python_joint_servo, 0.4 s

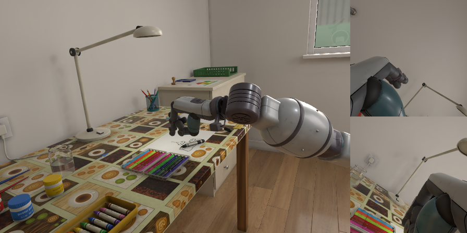R joints 35 49 1 140 6 -67 43, 672 -360 124, 59 -15 -79, 79 -9 61, 0, tips 30 54 100, 26 60 154, 8 54 93. L joints 53 33 5 126 85 -46 49, 672 162 320, 10 -99 -7, -95 -7 -31, 119, tips 21 13 152, 30 -130 154, 6 -130 154. Torso joints 282. Camera 282 241 376, 52 -81 -27, -85 -52 -8
right.servo_j([0.618, 0.849, 0.016, 2.440, 0.103, -1.171, 0.749])
right.gripper.move(0.000)
right.move_thumb(0.030, 0.054, 0.100)
right.move_index(0.026, 0.060, 0.154)
right.move_middle(0.008, 0.054, 0.093)
left.servo_j([0.924, 0.571, 0.089, 2.203, 1.476, -0.807, 0.859])
left.gripper.move(0.119)
left.move_thumb(0.021, 0.013, 0.152)
left.move_index(0.030, -0.130, 0.154)
left.move_middle(0.006, -0.130, 0.154)
torso.move(0.282)

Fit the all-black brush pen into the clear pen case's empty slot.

finish()
